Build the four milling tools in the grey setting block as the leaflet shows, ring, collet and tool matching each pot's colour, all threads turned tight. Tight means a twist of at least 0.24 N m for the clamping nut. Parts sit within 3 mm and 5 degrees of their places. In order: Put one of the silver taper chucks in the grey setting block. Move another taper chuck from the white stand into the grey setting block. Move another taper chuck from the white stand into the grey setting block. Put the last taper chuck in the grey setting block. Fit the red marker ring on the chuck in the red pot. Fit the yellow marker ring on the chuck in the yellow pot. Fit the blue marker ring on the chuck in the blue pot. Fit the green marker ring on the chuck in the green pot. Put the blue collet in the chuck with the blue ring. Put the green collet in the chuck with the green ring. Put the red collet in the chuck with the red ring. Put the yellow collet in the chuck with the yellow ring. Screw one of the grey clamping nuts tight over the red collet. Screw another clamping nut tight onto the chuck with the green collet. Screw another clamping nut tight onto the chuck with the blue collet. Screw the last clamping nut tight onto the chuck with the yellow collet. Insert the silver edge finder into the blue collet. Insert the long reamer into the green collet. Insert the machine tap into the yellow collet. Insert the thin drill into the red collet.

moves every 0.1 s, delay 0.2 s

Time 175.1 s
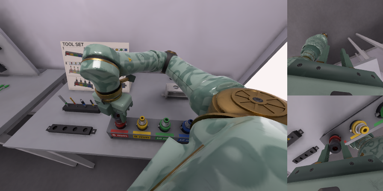C546 R476583299499600500587501451035e525550348 L392569195500600500432500573035e404543130 E454546

R500500499499528500512
R500500499500515500500
hold
hold
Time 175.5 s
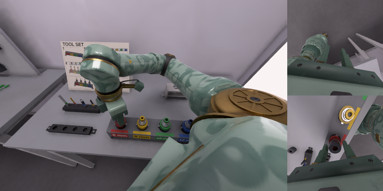C546 R476583299499600500549501413047e524553347 L392569195500600500432500573035e404543130 E454546

R501500500499497500500
R501500500499487500500
R500500500500475500500
R500500500500461500500
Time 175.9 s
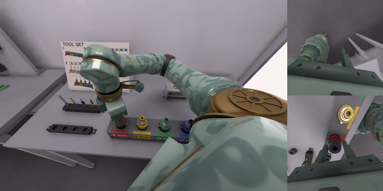C546 R476583299499600500551500414047e524554347 L392569195500600500432500573035e404543130 E454546

R500500500500450500500
R500500500500445501500
R500499500500445501500
R501499500500445501500
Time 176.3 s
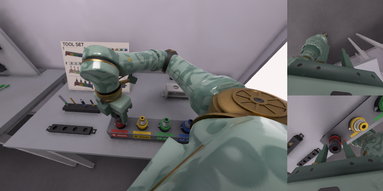C546 R476583299500600500591500459047e525549348 L392569195500600500432500573035e404543130 E454546

R501499500500445500500
R500499500500446500500
R500499500500445501500
R500500500500445501500
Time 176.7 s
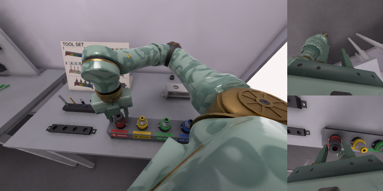C546 R476583299500600500596500529047e527543349 L392569195500600500432500573035e404543130 E454546

R501500500500445501500
R501499500500446500500
R500499500500445500500
R500499500500445501500
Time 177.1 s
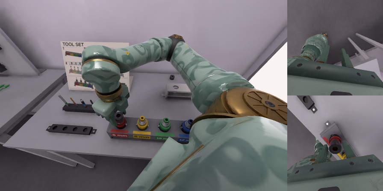C546 R476583299500600500535500594047e528537349 L392569195500600500432500573035e404543130 E454546

R500500500500445501500
R501500500500446500500
R500499500500446500500
R500499500500444500500
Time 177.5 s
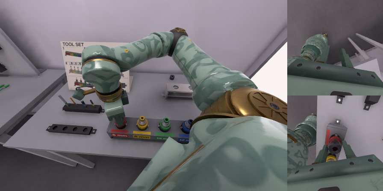C546 R476583299500600500456500590047e528532348 L392569195500600500432500573035e404543130 E454546

R501500500500444500500
R501500500500445500500
R500499500500445501500
R500499499500445500500
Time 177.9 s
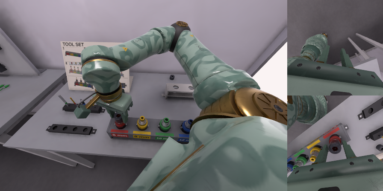C546 R476583299500600500404500529047e529527348 L392569195500600500432500573035e404543130 E454546

R500499500500445500500
R501500500500445500500
R501500500500445500500
R500499500500445500500
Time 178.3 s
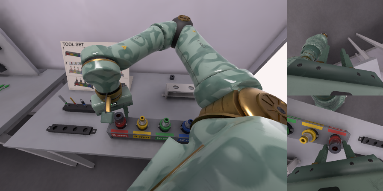C546 R476583299500600500409500459047e529523347 L392569195500600500432500573035e404543130 E454546

R500499500500447500500
R500500500500457500500
R500500500500471500500
R501499500500484500500
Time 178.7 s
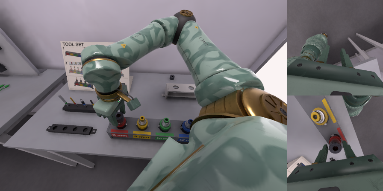C546 R476583299500600500467500406047e530520346 L392569195500600500432500573035e404543130 E454546

hold
hold
R500500499500501500460
R500500499500500500460
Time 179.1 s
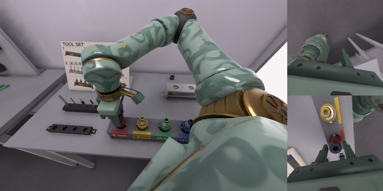C546 R476583299500600500494500400047e530519346 L392569195500600500432500573035e404543130 E454546

R500500500500500500460
hold
hold
hold
R500500500500512500500
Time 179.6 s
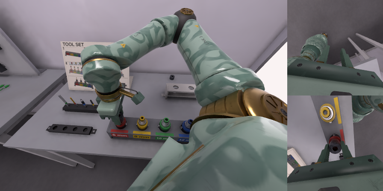C546 R476583299500600500494500400035e530519346 L392569195500600500432500573035e404543130 E454546

R500500500500526500500
R500500500500540500500
R500500500500549500500
R500500500500553500500
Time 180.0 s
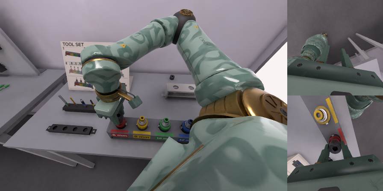C546 R476583299500600500476500403035e530520346 L392569195500600500432500573035e404543130 E454546

R500500500500554500500
R500500500500555500500
R500500500500554500500
R500499500500554500500
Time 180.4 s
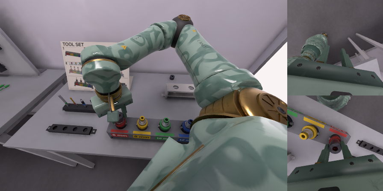C546 R476583299500600500411500455035e529523347 L392569195500600500432500573035e404543130 E454546

R500499500499554500500
R500499500500554500500
R500499500500555500500
R500499500500554500500
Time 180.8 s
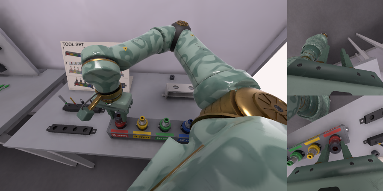C546 R476583299500600500406500533035e529527348 L392569195500600500432500573035e404543130 E454546

R501499500500554500500
R501499500500554500500
R501499500500555500500
R500499500500555500500
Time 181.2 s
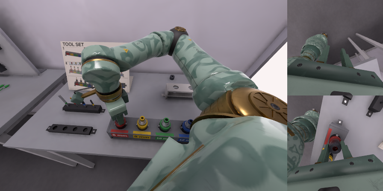C546 R476583299500600500458500591035e529531348 L392569195500600500432500573035e404543130 E454546

R500499500500554500500
R500499499500554500500
R500499499500555500500
R500499499500554500500
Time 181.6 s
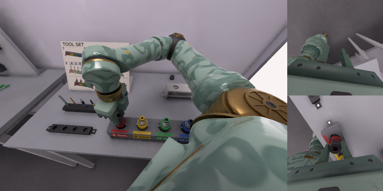C546 R476583299500600500527500596035e528535349 L392569195500600500432500573035e404543130 E454546

R500499500500554500500
R501499500499554500500
R501499500499553500500
R500499499500553500500
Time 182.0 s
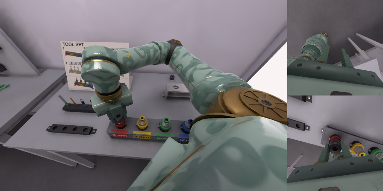C546 R476583299500600500593500537035e527541349 L392569195500600500432500573035e404543130 E454546

R500499499500554499500e494516498
R500499499500555499500
R501499499500552500500
R501499499500542500500
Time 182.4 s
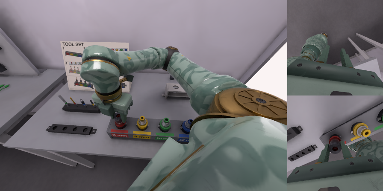C546 R476583299500600500595500469035e526547348 L392569195500600500432500573035e404543129 E454546

R501499499499529500512
R500499500499515500500
hold
R501499499
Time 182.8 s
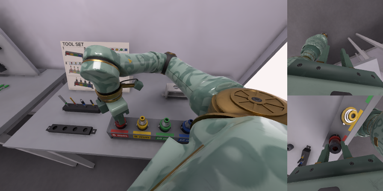C546 R476583299500600500559500419035e525552347 L392569195500600500432500573035e404543129 E454546

R501500499500498500500
R500500500500488500500
R500500500500474500500
R501500500500460500500
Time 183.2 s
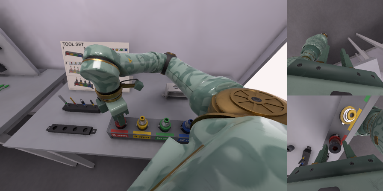C546 R476583299499600500558500418047e525552347 L392569195500600500432500573035e404543130 E454546

R501499500500450501500
R500499500500446501500
R500500500500445500500
R500500500500445500500
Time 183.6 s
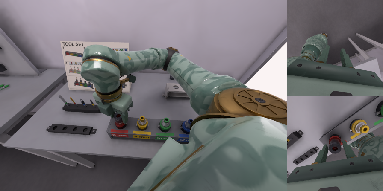C546 R476583299499600500595500468047e526547348 L392569195500600500432500573035e404543130 E454546

R500499500500445501500
R501499500500446501500
R501499500500446501500
R500499500500445501500
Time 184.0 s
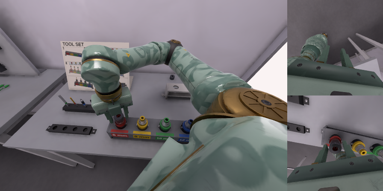C546 R476583299500600500588500547047e527541349 L392569195500600500432500573035e404543130 E454546

R500499500500445500500
R501500500500445500500
R500500500500445501500
R500499500500445501500
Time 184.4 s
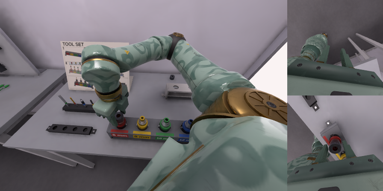C546 R476583299500600500536500593047e528535349 L392569195500600500432500573035e404543130 E454546

R501499500500444500500
R501499500500445500500
R500499500500446500500
R500500500500446501500
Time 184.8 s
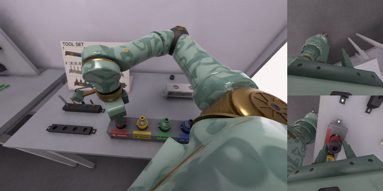C546 R476583299500600500456500590047e529530348 L392569195500600500432500573035e404543130 E454546

R500500499500444501500
R501499500500444500500
R501499500500444500500
R500499500500445500500
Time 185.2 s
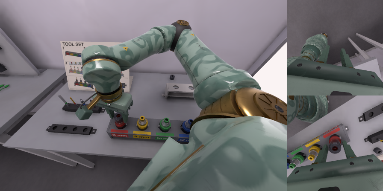C546 R476583299499600500402499520047e529526348 L392569195500600500432500573035e404543130 E454546

R500500500500445500500
R500500500500445500500
R501500500500446500500
R500499499500445500500
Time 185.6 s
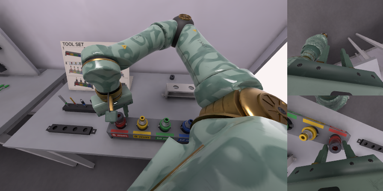C546 R476583299500600500418500443047e530522347 L392569195500600500432500573035e404543130 E454546

R500499499500447500500
R500499500500457500500
R501500500500470500500
R500500500500485501500
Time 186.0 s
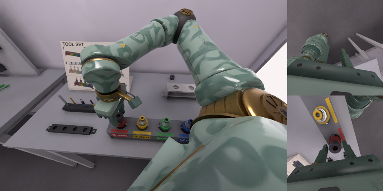C546 R476583299500600500482500402047e530519346 L392569195500600500432500573035e404543130 E454546

R500499500500495500500
hold
R501500500500500500460
R501500500500501500460
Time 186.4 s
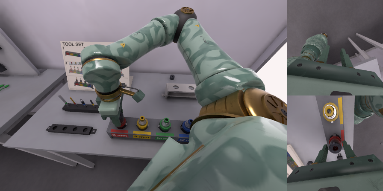C546 R476583299500600500503500400047e530518346 L392569195500600500432500573035e404543130 E454546

R500500500501501500465
hold
hold
hold
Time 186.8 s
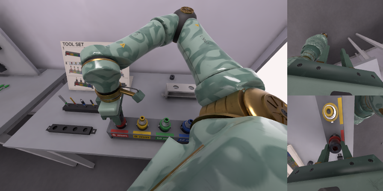C546 R476583299500600500502500400035e530518346 L392569195500600500432500573035e404543130 E454546

R500500500500500500500
R500500500500502500500
R500500500500512500500
R500500500500525500500
R500500500500540500500
R500500500500550500500
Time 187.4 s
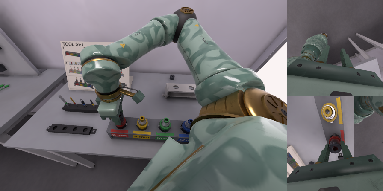C546 R476583299500600500499500400035e530518346 L392569195500600500432500573035e404543130 E454546

R500500500500553500500
R500500500500554500500
R500500500500555500500
R500500500500556500500
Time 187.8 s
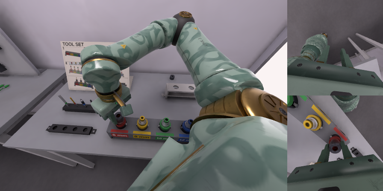C546 R476583299500600500434500425035e529521347 L392569195500600500432500573035e404543130 E454546

R500500500500555500500
R500500500500555500500
R500500500500556500500
R500499500500556500500
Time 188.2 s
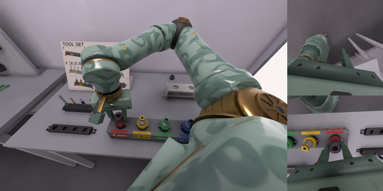C546 R476583299500600500400500497035e529525347 L392569195500600500432500573035e404543130 E454546

R500499500500554500500
R501499500500555500500
R501499500500555500500
R501499500500555500500
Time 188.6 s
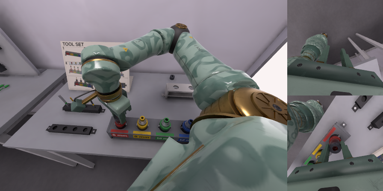C546 R476583299500600500423500564035e529529348 L392569195500600500432500573035e404543130 E454546

R500499500500555500500
R500499500500555500500
R500499500500555500500
R500499499500555500500
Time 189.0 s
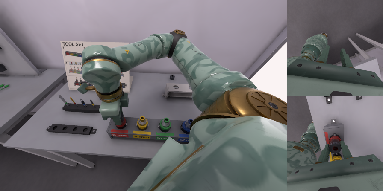C546 R476583299500600500504500600035e528534349 L392569195500600500432500573035e404543130 E454546

R500499499500555500500
R501499499500555500500
R501499500499556500500
R501499500499555500500
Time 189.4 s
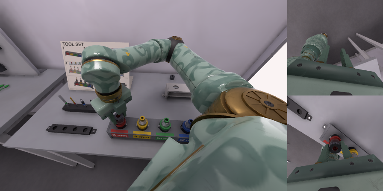C546 R476583299500600500575500566035e527539349 L392569195500600500432500573035e404543129 E454546

R500499499500554500500
R500499499500555499500
R500499499499556500500
R500499500499553500500
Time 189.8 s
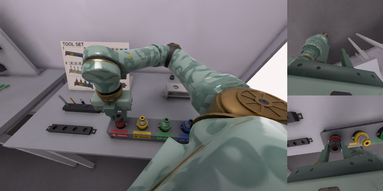C546 R476583299499600500600501491035e526544348 L392569195500600500432500573035e404543129 E454546

R501499499500542500500
R501499499500529500512
R501499499500516500500
hold
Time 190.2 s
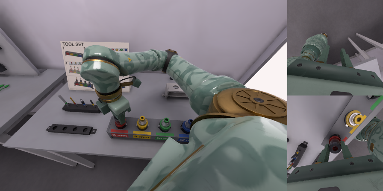C546 R476583299499600500567501426035e525550348 L392569195500600500432500573035e404543130 E454546

R500499500
R500499500499498500500
R500500500500487500500e500501500
R501501500500474500500
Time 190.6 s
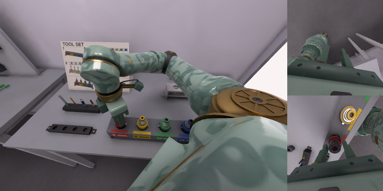C546 R476583299499600500556501417047e525551348 L392569195500600500432500573035e404543130 E454546

R501500500500460500500
R500499500500451500500
R500499500500447500500
R500500500500445501500
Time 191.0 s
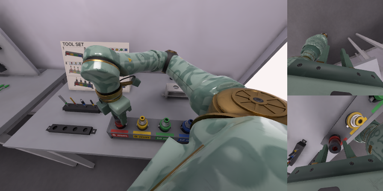C546 R476583299500600500581500442047e525549348 L392569195500600500432500573035e404543130 E454546

R501500500500445501500
R501499500500445500500
R500499500500445500500
R500499500500445501500
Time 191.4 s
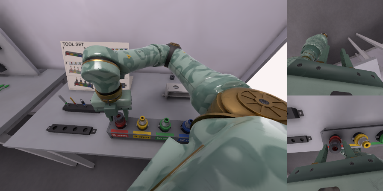C546 R476584299500600500598500518047e527543349 L392569195500600500432500573035e404543130 E454546

R501500500500445501500
R501500500500445500500
R500499500500446500500
R500499500500446501500
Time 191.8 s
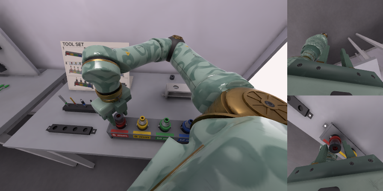C546 R476583299500600500554500584047e528537349 L392569195500600500432500573035e404543130 E454546

R500499500500445501500
R501499500500445500500
R500499499500445500500
R500500499500445500500
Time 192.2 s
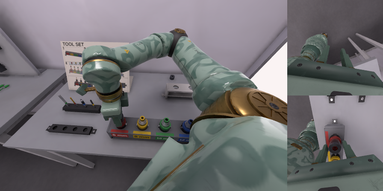C546 R476583299499600500476500597047e529531348 L392569195500600500432500573035e404543130 E454546

R501500500500445500500
R501499500500445500500
R500499500500445501500
R500500500500445500500
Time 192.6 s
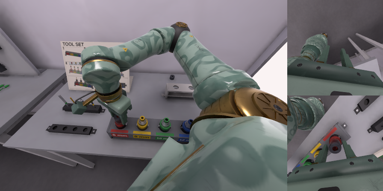C546 R476584299500600500412500548047e529527348 L392569195500600500432500573035e404543130 E454546

R500499500500445500500
R501499500500446500500
R501500500500446500500
R500500500500444500500
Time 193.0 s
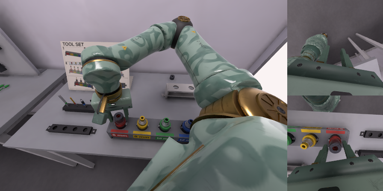C546 R476583299500600500405500469047e529523347 L392569195500600500432500573035e404543130 E454546

R500499500500445500500
R500499500500447500500
R501500500500458500500
R501500500500470500500
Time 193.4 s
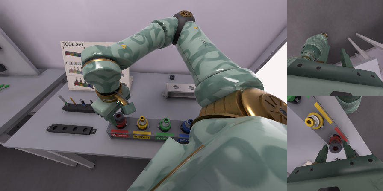C546 R476583299500600500457500410047e530520346 L392569195500600500432500573035e404543130 E454546

R500499500500484500500
hold
hold
R500500500500501500460
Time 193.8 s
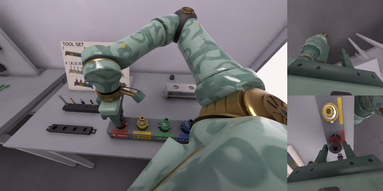C546 R476583299500600500501500400047e530518346 L392569195500600500432500573035e404543130 E454546

R500500499500500500460
R501500499500500500463
hold
hold
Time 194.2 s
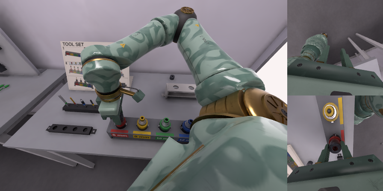C546 R476583299500600500503500400035e530518346 L392569195500600500432500573035e404543130 E454546

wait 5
R501500500
hold
hold
R501501500500512500500
R501501500500526500500
R501500500500540500500
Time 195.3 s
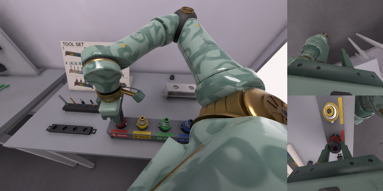C546 R476583299500600500501500400035e530518346 L392569195500600500432500573035e404543130 E454546

R501500500500550500500
R501500500500554500500
R501500500500554500500
R501500500499554500500
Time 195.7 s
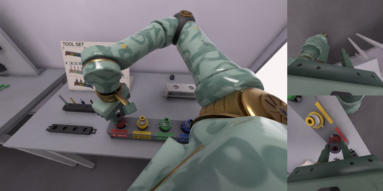C546 R476583299500600500442500418035e530520346 L392569195500600500432500573035e404543130 E454546

R501500500499554500500
R501500500500554500500
R501500500500554500500
R501500500500554500500
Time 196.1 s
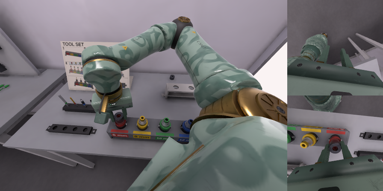C546 R476583299500600500401500484035e530524347 L392569195500600500432500573035e404543130 E454546

R501500500500555500500
R501500500500554500500
R501500500499554500500
R501500500499554500500
